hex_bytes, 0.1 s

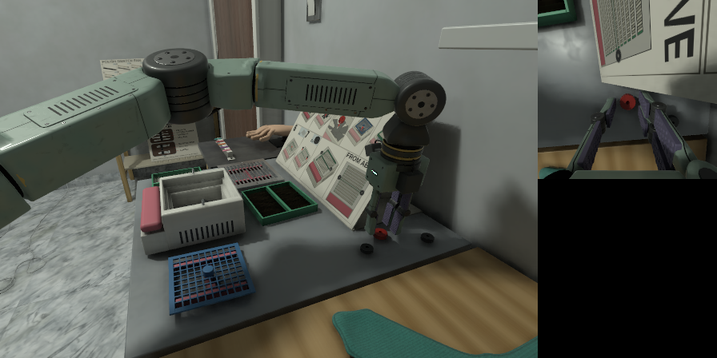R 213 327 477, -3 99 10, 96 0 26, 36. Base. Camera 362, -1 43 90, 100 3 0

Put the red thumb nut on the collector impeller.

7F87FF82C800800800B39800800800
